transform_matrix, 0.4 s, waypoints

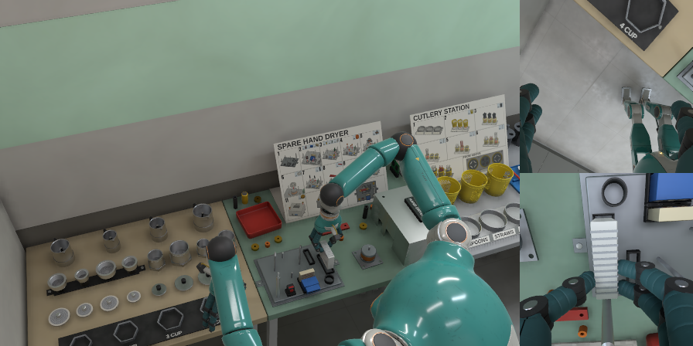R 425 -112 954, 1 1 -100, 58 82 2, 17, tips 0 -17 145, 12 17 146, -12 16 147. L 484 328 1085, 0 0 -100, 0 -100 0, 126, tips 0 75 145, 12 -74 147, -12 -74 147. Base. Camera -94 947 2346, 44 -59 -68, -81 -59 -1
right matrix: -0.816 0.579 0.015 0.425 0.579 0.815 0.009 -0.112 -0.007 0.016 -1.000 0.954; gripper: 0.017; thumb: 0.000 -0.017 0.145; index: 0.012 0.017 0.146; middle: -0.012 0.016 0.147
left matrix: 1.000 0.000 0.000 0.484 0.000 -1.000 0.000 0.328 0.000 0.000 -1.000 1.085; gripper: 0.126; thumb: 0.000 0.075 0.145; index: 0.012 -0.074 0.147; middle: -0.012 -0.074 0.147
base: 0.000 0.000 0.000

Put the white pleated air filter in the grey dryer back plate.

right matrix: -0.821 0.571 0.014 0.425 0.571 0.821 0.009 -0.111 -0.006 0.015 -1.000 0.943; gripper: 0.002; thumb: 0.000 -0.005 0.140; index: 0.012 0.007 0.142; middle: -0.012 0.005 0.143
